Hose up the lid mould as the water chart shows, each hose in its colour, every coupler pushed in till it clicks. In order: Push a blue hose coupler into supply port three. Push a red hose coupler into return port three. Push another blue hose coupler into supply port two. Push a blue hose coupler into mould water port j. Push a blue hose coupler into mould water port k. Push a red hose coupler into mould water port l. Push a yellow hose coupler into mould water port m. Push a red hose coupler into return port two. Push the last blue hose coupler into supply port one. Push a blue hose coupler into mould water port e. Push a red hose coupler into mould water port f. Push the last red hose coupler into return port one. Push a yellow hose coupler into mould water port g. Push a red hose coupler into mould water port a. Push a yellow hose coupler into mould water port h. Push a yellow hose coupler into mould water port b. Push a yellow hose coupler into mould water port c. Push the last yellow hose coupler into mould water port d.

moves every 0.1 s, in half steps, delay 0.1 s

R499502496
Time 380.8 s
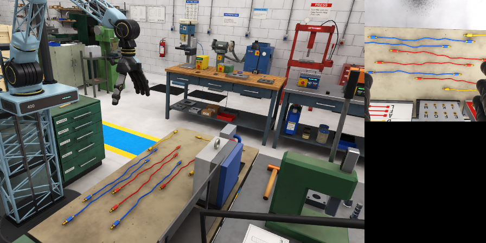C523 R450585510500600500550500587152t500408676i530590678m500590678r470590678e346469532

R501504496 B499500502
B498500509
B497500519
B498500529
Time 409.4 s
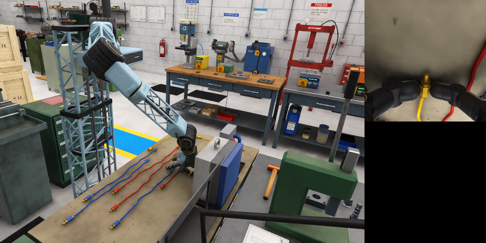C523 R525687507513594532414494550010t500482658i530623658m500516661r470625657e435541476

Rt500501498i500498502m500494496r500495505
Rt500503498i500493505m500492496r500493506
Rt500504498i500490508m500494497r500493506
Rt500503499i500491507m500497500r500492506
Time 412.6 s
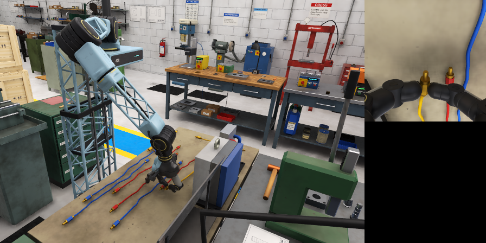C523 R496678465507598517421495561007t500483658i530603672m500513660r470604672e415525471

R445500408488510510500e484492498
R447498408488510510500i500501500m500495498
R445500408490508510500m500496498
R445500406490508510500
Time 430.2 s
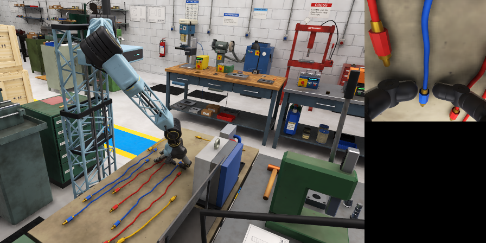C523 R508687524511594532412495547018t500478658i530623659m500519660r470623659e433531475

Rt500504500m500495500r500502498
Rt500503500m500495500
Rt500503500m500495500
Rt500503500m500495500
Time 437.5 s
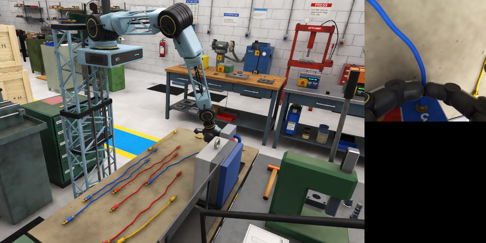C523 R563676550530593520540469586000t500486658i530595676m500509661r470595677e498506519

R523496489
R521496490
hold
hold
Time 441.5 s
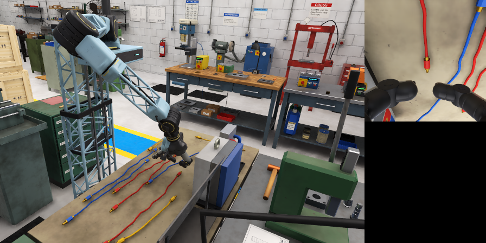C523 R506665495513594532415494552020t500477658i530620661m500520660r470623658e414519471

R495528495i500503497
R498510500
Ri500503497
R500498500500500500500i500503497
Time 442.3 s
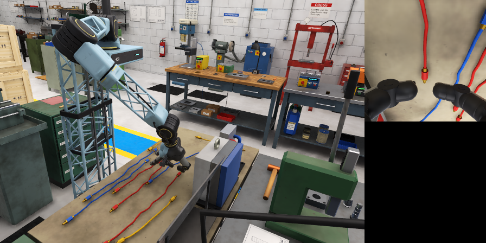C523 R505670493512594533412495548020t500477658i530617664m500520660r470623658e412525471

R510552527500492500500i500505496
R513564525498492500500i500506495e529552507
R510562519498492500500
R502550511i500505496
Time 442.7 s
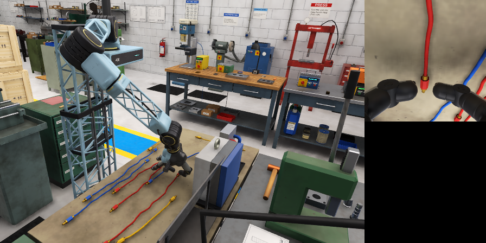C523 R507681498510594533410495543020t500477658i530618663m500520660r470623658e417533472

R502534502i500505496
R500520500i500505495
R498512502
Ri500501499
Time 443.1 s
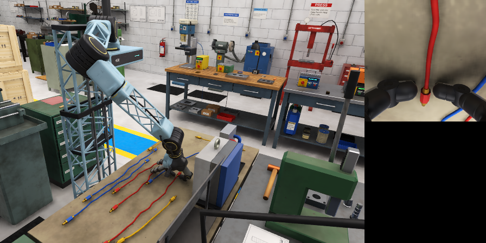C523 R507687499508594533409493542020t500477658i530626656m500520660r470623658e421539473

Ri500502498
R498506500i500502498
R495504497i500500499
R491502496t500501501i500498501m500498500
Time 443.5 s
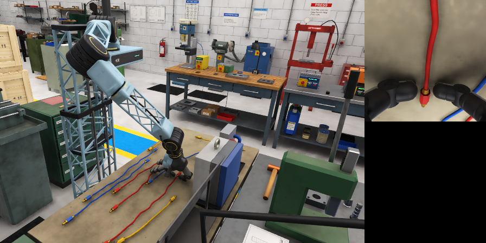C523 R507687499508594533409493542020t500478657i530627655m500520660r470623658e421539473

R493500496t500504501i500498502m500495500
Rm500495500
Rt500505500m500495500
Rt500504500m500495500
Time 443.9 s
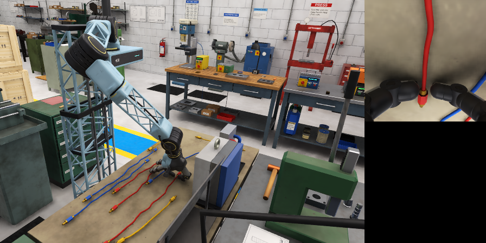C523 R506687499508594533410493542012t500480658i530626656m500516660r470623658e420538473

Rt500504500m500495500
Rt500504500m500495500
Rt500504500m500495500
Rt500505499m500495499
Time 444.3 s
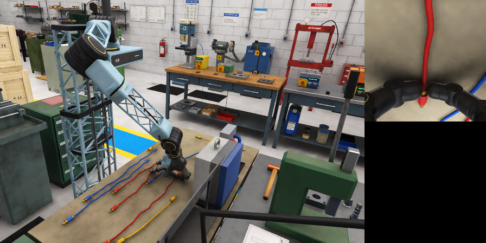C523 R506687498508594533410493542003t500485659i530626656m500511660r470623658e420538473

Rt500502499m500494499
Rt500503497i500497502m500494496r500500499
Rt500507495i500494505m500488493r500497503
Rt500510494i500490509m500484490r500493506
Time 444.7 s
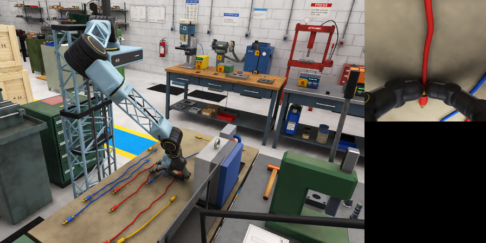C523 R506687498508594533410493542001t500485659i530625656m500509661r470622659e420538473

Ri500488510r500492506
R500504498i500488510r500491507
R500504498t500510494i500490508r500492505
Ri500491508r500493505
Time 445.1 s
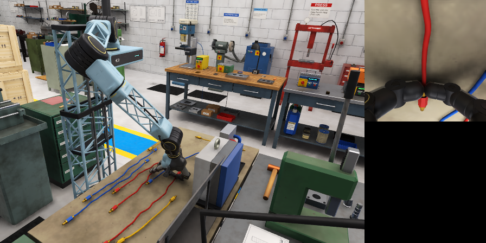C523 R506687498508594533410492542000t500486659i530624657m500509661r470613667e420538473

R500500498
R500480498499500494500i500492507r500493504
R502456502499504496500i500491507r500497502
R504438509500518498500i500491507
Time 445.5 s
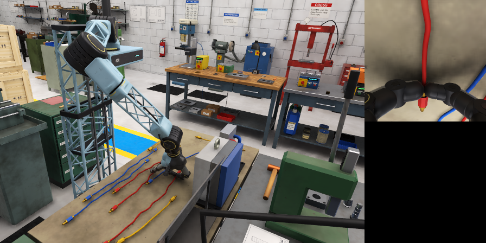C523 R506684498509594533410493543000t500486659i530619662m500509661r470605672e420537472

R508434518500530502500t500509495i500492506m500486492r500498501e499428496
R514446530501536506500t500508495i500492505m500488492r500499501
R519462541503536507500t500509495i500493505m500486492r500499500
R523476546503536507500t500510494i500496502m500485491r500499500
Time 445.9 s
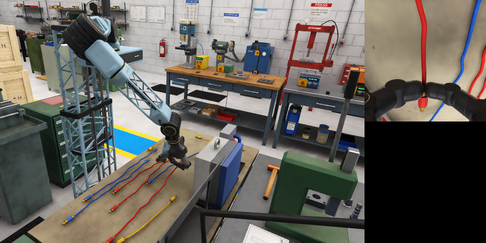C523 R508672503513595530423491563000t500486659i530609670m500509661r470604673e421522472

R524484546505536507500i500496503r500503498
R524490546505536507500i500499500
R523494546505536507500i500503498
R523496544505536507500
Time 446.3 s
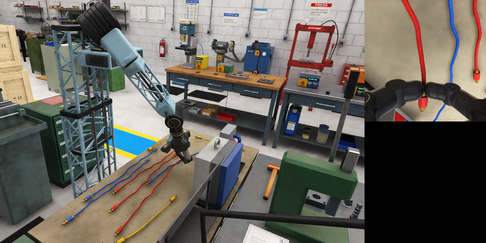C523 R514668513517595528443486581000t500486659i530603673m500509661r470604673e434511475

R521496544505536507500e571464530
R521496542505536507500
R521500542505536507500
R523502542505536505500
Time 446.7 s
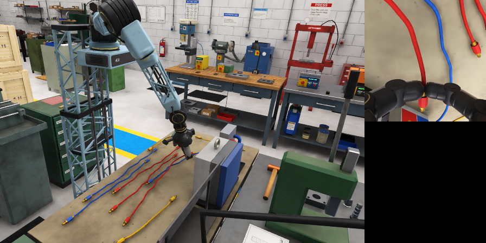C523 R519668522520595525469481593000t500486659i530604673m500509661r470606672e450503482

R523500542505536505500
R523500542507536506500
R525500543507536506500
R527502543505536503500
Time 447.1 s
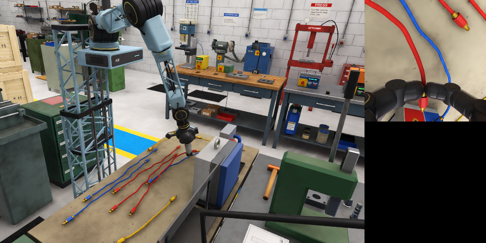C523 R525668531523594524497476597000t500486659i530605673m500509661r470606672e468496494

R531504544505536503500
R535508545505538503500
R541510538505536503500
R550520523506534501500
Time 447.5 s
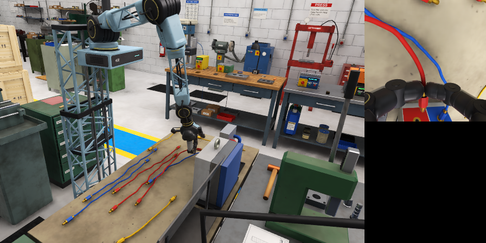C523 R532669541528594521525472593000t500486659i530605672m500509661r470606672e484493507

R556528506506530501500
R549530490504518501500
R539524482
R521514488
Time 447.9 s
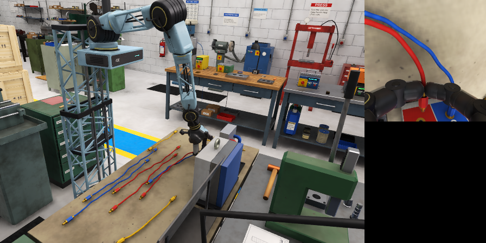C523 R544675541530593519542469586000t500486659i530605672m500509661r470606672e491500512

Rt500509495m500487492
Rt500508495m500488493r500501499
Rt500505497m500492496
R500498500
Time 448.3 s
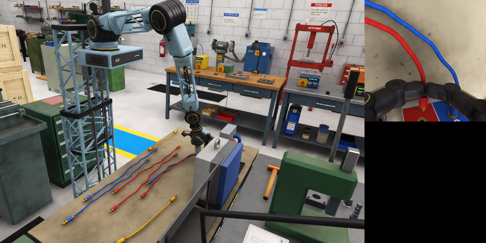C523 R545676540530593519541469586000t500486659i530605672m500509661r470605672e490502511

R507498497500502500500
R511496496500506498500r500505497
R513496497498508498500
R513494495498508500500
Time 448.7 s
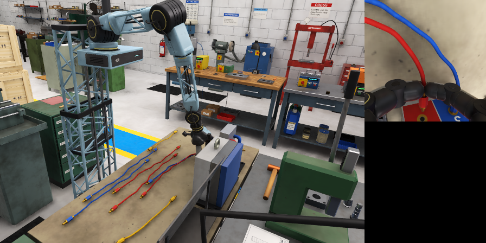C523 R547676540532593518543469585000t500486659i530605672m500509661r470604673e491502511

R517494496500506500500
R515494495500506500500
R512498494
R511502498
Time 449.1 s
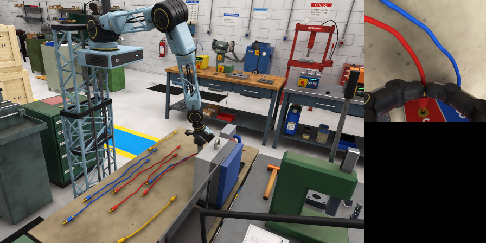C523 R550675539532593516547469582000t500486659i530605672m500509661r470608671e492501514

R507504497
R505504497
R507504497
R507504497
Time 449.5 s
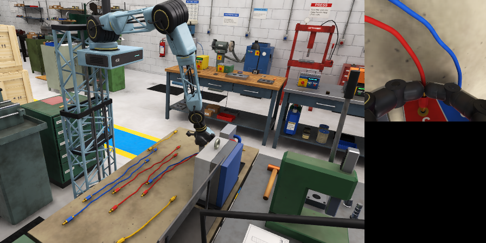C523 R552676538532593516547469582000t500486659i530605672m500509661r470608671e493502514

R507502497
R505500497
R503498497
hold
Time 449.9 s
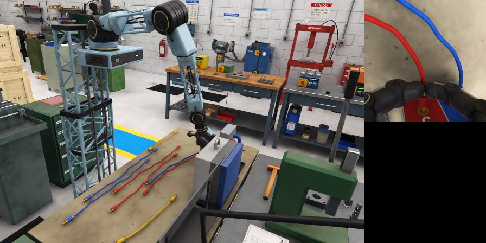C523 R553676537532593516548469582000t500486659i530605672m500509661r470608671e493503513

Rt500506496m500490494
Rt500507496m500489494
Rt500509495m500487492
R504500499500498500500t500509494m500486491
R507498495500496500500t500510494m500484490
R510498494500494498500
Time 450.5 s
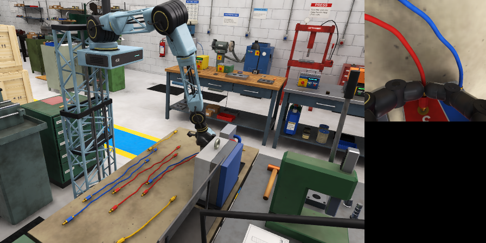C523 R553676537532593516547469583000t500486659i530605672m500509661r470608671e492503513

R512498494500492498500
R516498493500492500500
R516498493500494500500
R518496492
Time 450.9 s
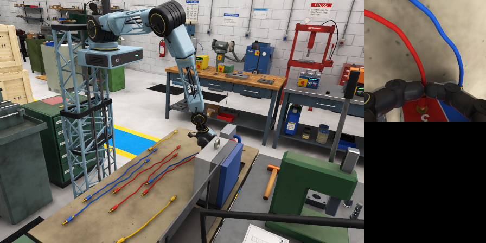C523 R554676537531593518543469585000t500486659i530605672m500509661r470608671e490505510

R521496490
R523498487
R526498485
hold
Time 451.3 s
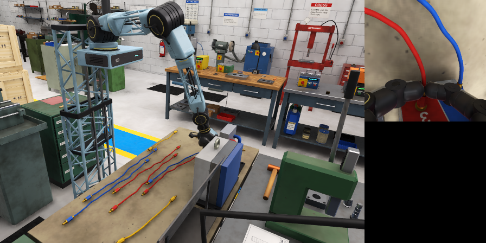C523 R556676536531593519542469585000t500486659i530605672m500509661r470608671e489506509

R519496490498500498500
hold
hold
R509498496
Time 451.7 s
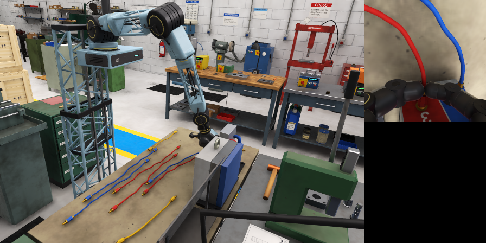C523 R556676536531593519542469585000t500486659i530605672m500509661r470608671e489506509

R500498500i500504497m500485491
R500498502t500506495i500505496m500491493r500505497
Rt500497498i500514490m500503497r500510493
Rt500492500m500511499
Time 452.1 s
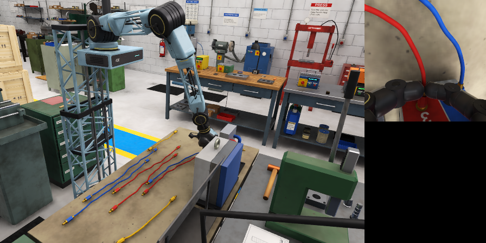C523 R555676536532593518542469585000t500486659i530604672m500509661r470608670e490505509

Rt500491501i500520484m500512500r500515488
R500500500t500492500i500512490m500511501
Rt500496500i500505496m500505501
Ri500504496m500501500
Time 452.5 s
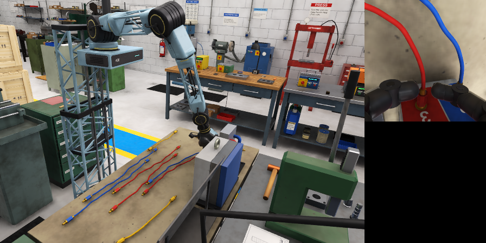C523 R556676536532593518542469586018t500478659i530621660m500519660r470621660e489505509

R498496502i500502498
R488474506
R474452508500498500500
R448448505498486500500
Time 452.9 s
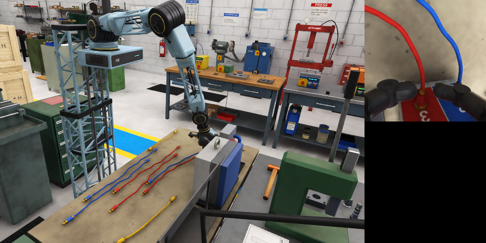C523 R555674537532593518542469586021t500477658i530624657m500521660r470625657e489503510

R426456500496474499500t500501500
R416468490494468499500
R415482487494466499500
R419492486494464499500
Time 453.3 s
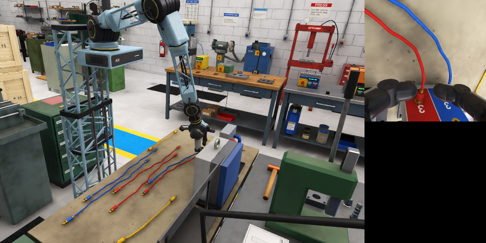C523 R540664536529593520527472592020t500477658i530625657m500521660r470625657e483491507

R423494485494464499500
R427496486494464499500
R429498486494464499500
R432498485495466497500
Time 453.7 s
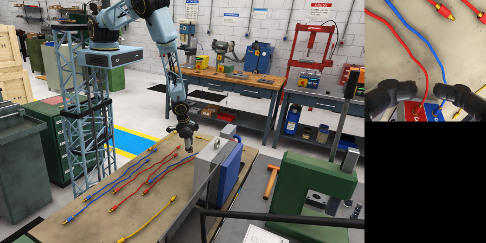C523 R523662533525594523500477597020t500477658i530625657m500521660r470625657e473488500

R434498485495466497500
R434500485495466495500
R435500488495466495500
R435500488495466495500
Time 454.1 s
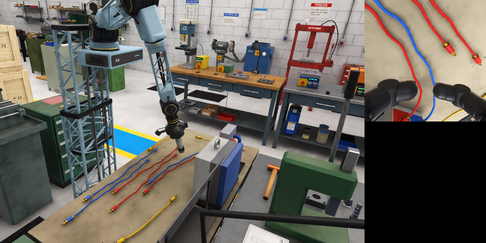C523 R508662530522594525474481595020t500477658i530625657m500521660r470625657e463487493

R435500488495464495500
R434500485497464495500
R432500485497466495500e391524445
R428502482497466493500e388524450
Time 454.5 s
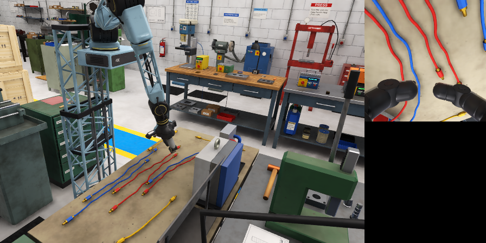C523 R494662527518595527449486585020t500477658i530625657m500521660r470625657e449488485

R432502485497464493500e377528452
R425502485497466493500e374532460
R420504482498466491500e376528468
R418508482499466494500
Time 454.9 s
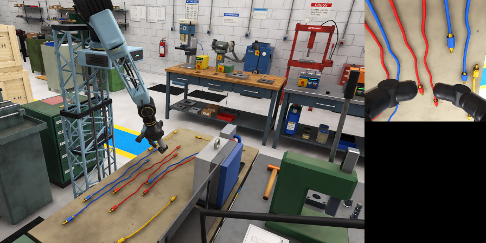C523 R478663524515594529427491568020t500477658i530625657m500521660r470625657e424493476

R421514486499470494500
R442528493499478496500
R467538501500486498500
R489530504
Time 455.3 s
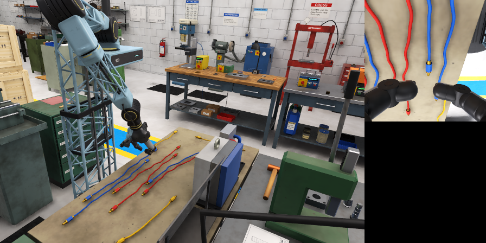C523 R461666520513594532413495550020t500477658i530625657m500521660r470625657e404500472

hold
hold
hold
R510520521500498500500
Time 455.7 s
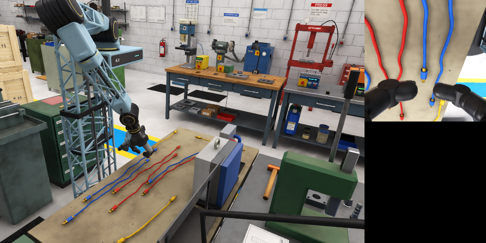C523 R460670521512594532412495548020t500477658i530625657m500521660r470625657e403503472

R518540541500496500500e582524502
R521552544500496500500e583542504
R515554532500496500500e553550502
R506548518
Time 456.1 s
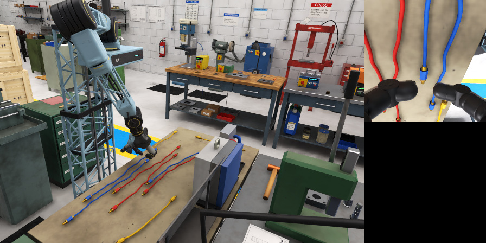C523 R463677527511594533411495546020t500477658i530625657m500521660r470625657e415509472

R501536504
R507520497
R512506490498502500500
R504500482e500494500
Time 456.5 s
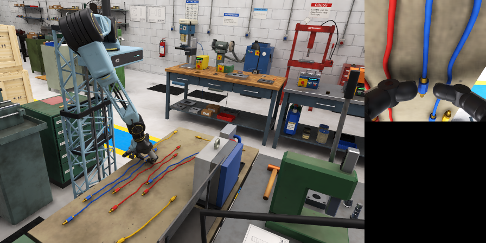C523 R464686529511594533411495545020t500477658i530625657m500521660r470625657e419517472

R492502480500502500500e496492499
R493506484
R498508491
R499508496
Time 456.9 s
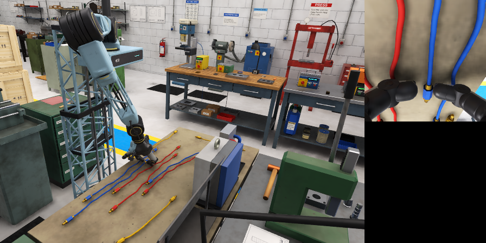C523 R464686526512594533411495546020t500477658i530625657m500521660r470625657e419516472

R497508497
hold
hold
hold
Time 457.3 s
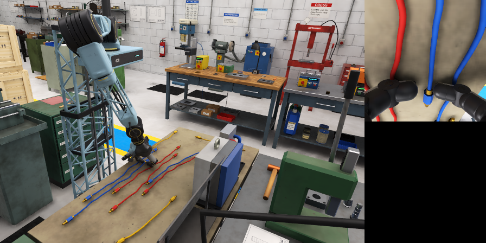C523 R464687525512594532411495546020t500478658i530625657m500521660r470625657e418517472

Rt500501500m500498500
R500502500t500504500m500495500
hold
Rt500504500m500495500
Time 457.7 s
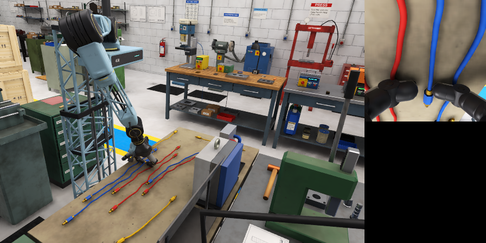C523 R464687525512594532411496546017t500478658i530625657m500519660r470625657e418517472

R498502502t500504500m500495500
Rm500495500
Rt500504500m500495500
Rt500504500m500495500
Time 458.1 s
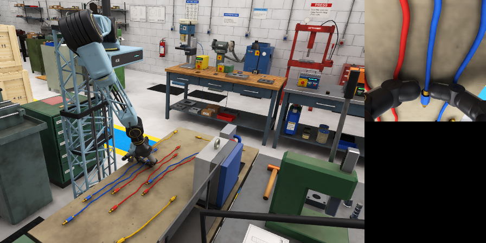C523 R464687525512594532411496546008t500482658i530625657m500513660r470625657e418517472

Rt500504500m500495500
Rt500504500m500495500
Rt500500499m500499500
Rt500504498i500497502m500493496r500498501
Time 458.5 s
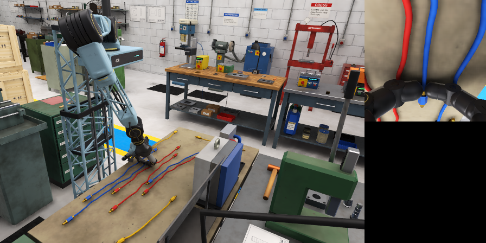C523 R464687525512594532411496546001t500485658i530625657m500509661r470625657e418517472

Rt500507496i500493506m500488493r500494505
Rt500510495i500493506m500485491r500493506
Ri500492506r500492506
R500500500i500492506r500492506
